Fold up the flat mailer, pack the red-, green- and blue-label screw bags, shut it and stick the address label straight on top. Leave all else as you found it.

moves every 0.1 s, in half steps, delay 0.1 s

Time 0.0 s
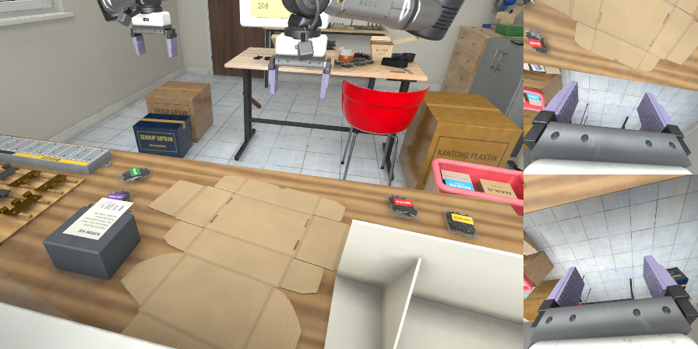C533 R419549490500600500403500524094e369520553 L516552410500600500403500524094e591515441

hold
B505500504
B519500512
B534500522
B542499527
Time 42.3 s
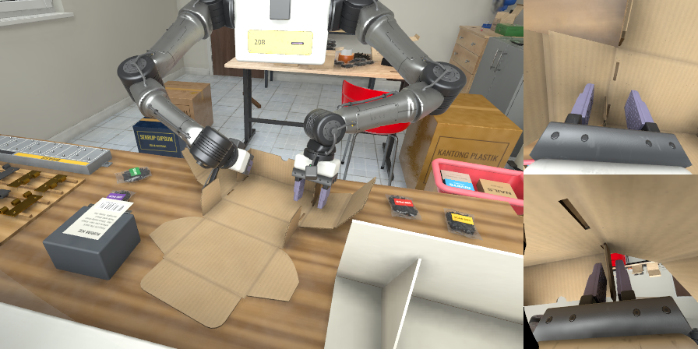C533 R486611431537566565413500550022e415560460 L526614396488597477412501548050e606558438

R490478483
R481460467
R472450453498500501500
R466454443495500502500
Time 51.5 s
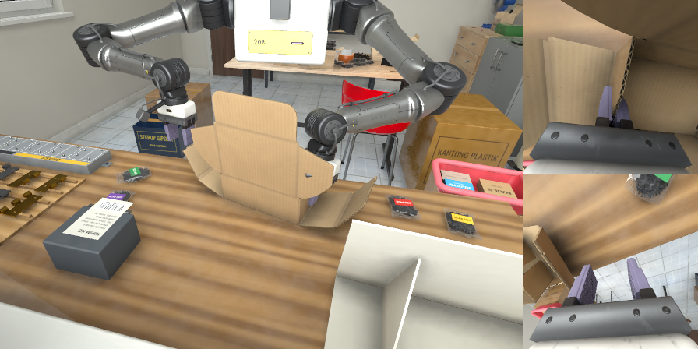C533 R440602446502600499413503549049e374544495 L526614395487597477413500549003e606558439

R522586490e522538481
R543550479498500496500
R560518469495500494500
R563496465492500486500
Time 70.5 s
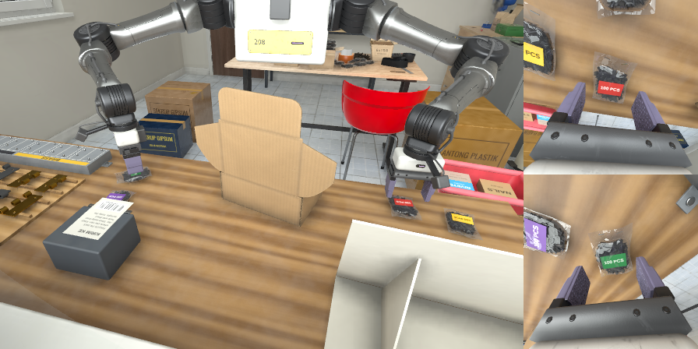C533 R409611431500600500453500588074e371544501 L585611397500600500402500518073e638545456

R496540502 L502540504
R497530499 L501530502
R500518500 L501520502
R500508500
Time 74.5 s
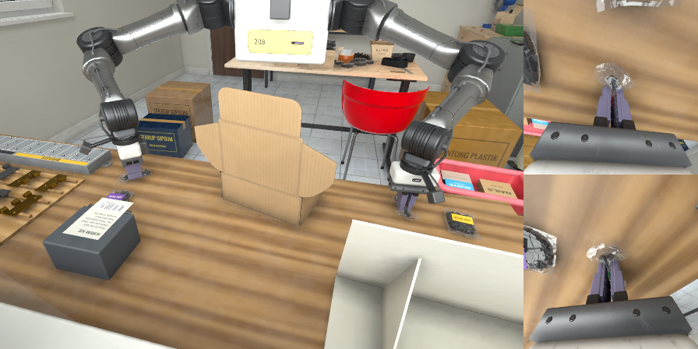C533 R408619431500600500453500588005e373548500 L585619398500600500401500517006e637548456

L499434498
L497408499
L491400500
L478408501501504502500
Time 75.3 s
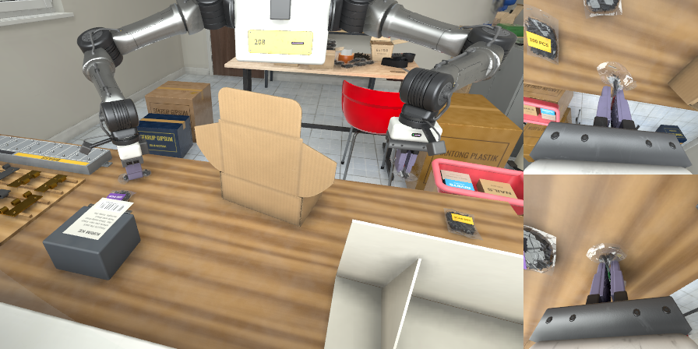C533 R408619431500600500453500588005e373548500 L575591398500600500402500522006e637538452

L374500508500516500500
L374500508498516501500
L374500508498518501500e409512449
L374500508500518500500e404506451
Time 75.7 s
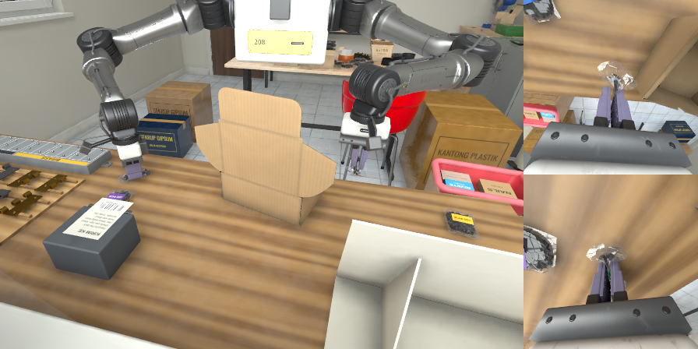C533 R408619431500600500453500588005e373548500 L549591400500600500406500533006e620542440

L376498507500516500500e400506457
L379502508500516500500e399508464
L400518507501514502500e413516478
L427538504501510502500e433520488
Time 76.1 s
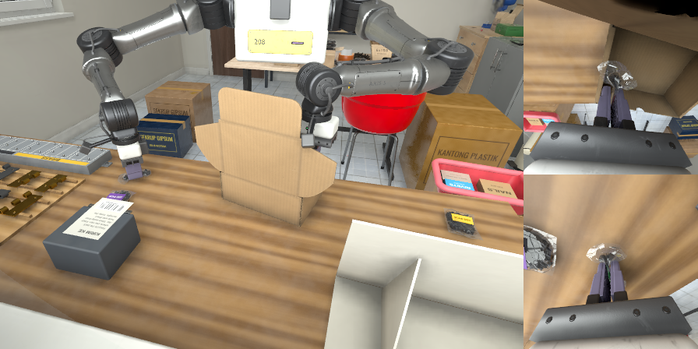C533 R408619431500600500453500588005e373548500 L522591402500600500411500545006e598543431

L461560502
L486578502498502501500
L498584501
L501578502
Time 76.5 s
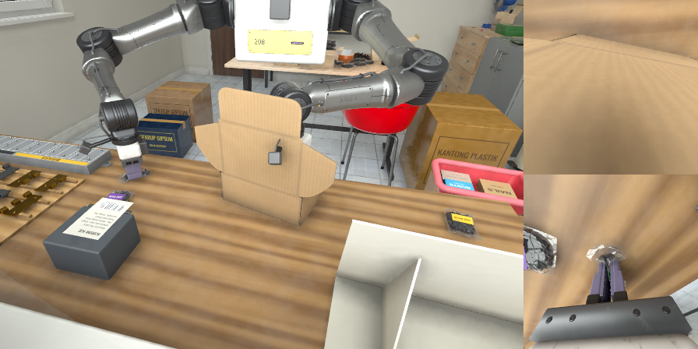C533 R408619431500600500453500588005e373548500 L511603403500600501413500549006e588550430

L502558499
L502536499
L502514499
L502504499
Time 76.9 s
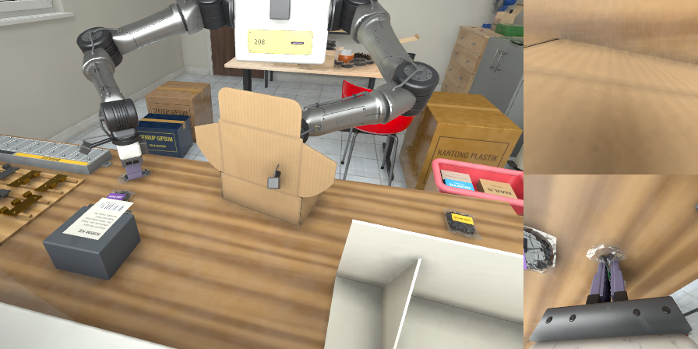C533 R408619431500600500453500588005e373548500 L511616403500600500413500549006e587556432

hold
hold
hold
hold
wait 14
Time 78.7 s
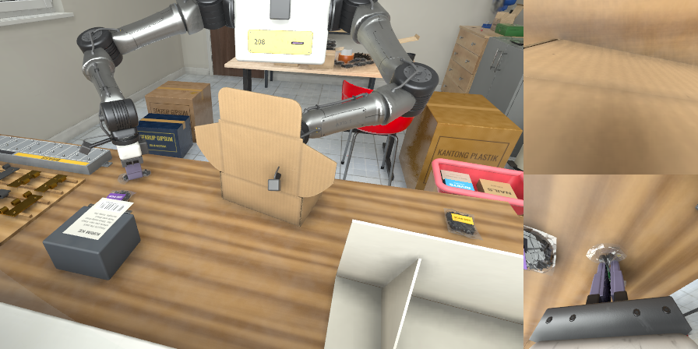C533 R408619431500600500453500588005e373548500 L512617403500600500413500549006e587557432

hold
hold
hold
hold
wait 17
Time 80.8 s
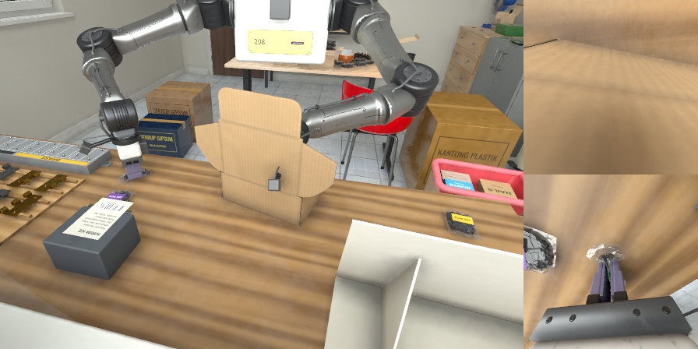C533 R408619431500600500453500588005e373548500 L512617403500600500413500549006e587557432

hold
hold
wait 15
R500486500 L500498500500500500540
R502466499 L500498500500500500540
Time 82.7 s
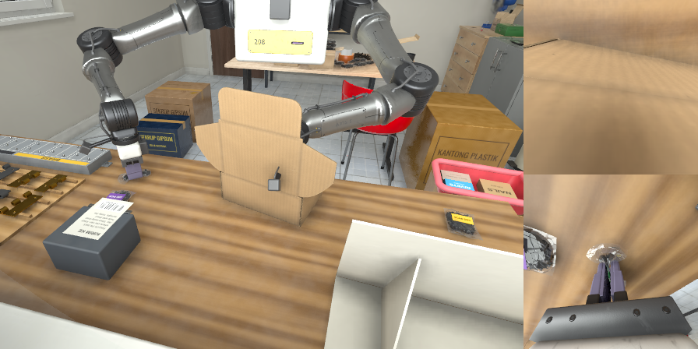C533 R408619431500600500453500588005e373548500 L512617403500600500413500549006e587557432

R501436497 L500498500500500500540
R500412500e487460506 L499496498500500500540
R504402500500498500500 L499486498500500500534
R517408499500496500500 L498472501
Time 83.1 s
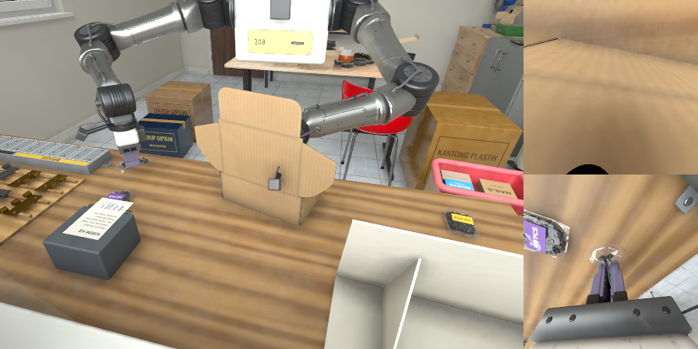C533 R408607431500600500453500589005e371542501 L512616403500600500413500549023e587556432

R542428501500494500500 L500436500e508464488
R569450502500490500500 L505404498
R595476501502484499500 L518398492500496500500
R615492501502480499500 L536416488502492499500
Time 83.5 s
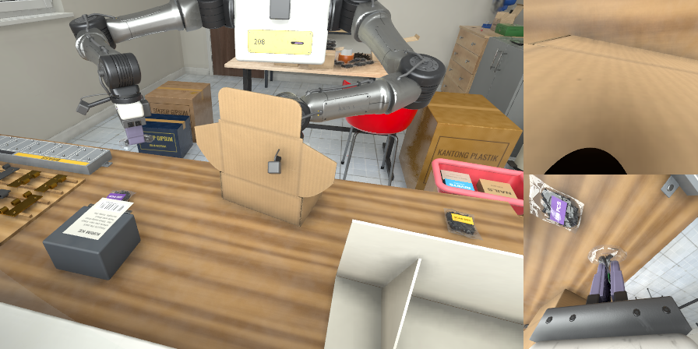C533 R417591432499600500449500586005e371538499 L512603403499600500413500549048e589550430

R622500504500478500500e541516431 L565448480502486499500
R622500504500478500500e547514429 L592476470500480500500
R622500503500480500500e556514425 L604498458500476500500
R622500498499480498500e564516423 L606506448500476500500
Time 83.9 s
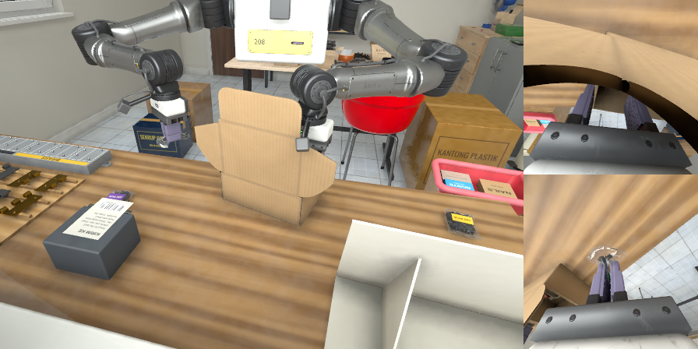C533 R442591432499600500436499577005e380541485 L525591398499600500409499540048e600543431

R616500485499480498500 L604512438500476500500
R611498474502480499500 L601514433500474500500
R606498459500478500500 L598514430499474498500e530492513
R603500445500478500500 L598514430499474498500e521490508
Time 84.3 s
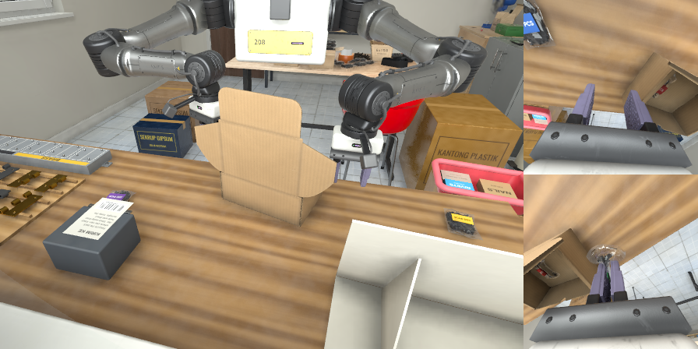C533 R467591430500600500425499567005e395545468 L547593386499600500403499523048e612543436

R599502436500480500500 L598514430500474500500
R591506433499480498500 L598516430500476500500
R572522446499484498500 L593520434499478498500
R548542461498490501500 L579526443497480499500
